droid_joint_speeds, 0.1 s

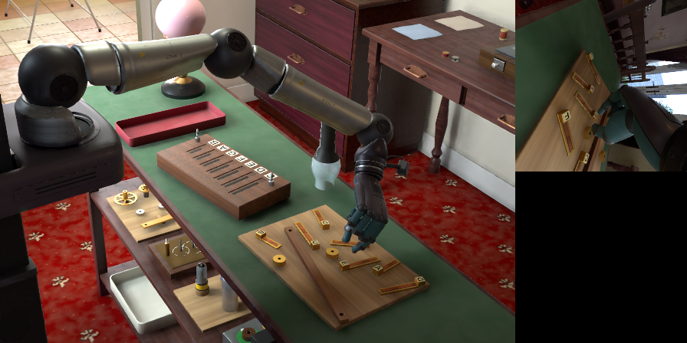R joints 1 94 -48 39 10 80 73, 547 -270 55, -53 10 -84, -20 -98 0, 11, tips 15 28 124, 15 65 125, 6 43 74, -10 40 66, -21 39 60. Torso joints 815. Base. Camera -311 -1161 940, 49 71 -51, 83 -56 2

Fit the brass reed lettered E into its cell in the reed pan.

[-0.06, -0.11, 0.00, 0.30, -0.01, -0.17, -0.06, 0.89, 0.000, 0.000, 0.000, 0.000, 0.000, 0.000, 0.000, 0.000, 0.000, 0.000, 0.000, 0.000, 0.000, 0.000, 0.000, 0.000, 0.000, 0.000, 0.00]
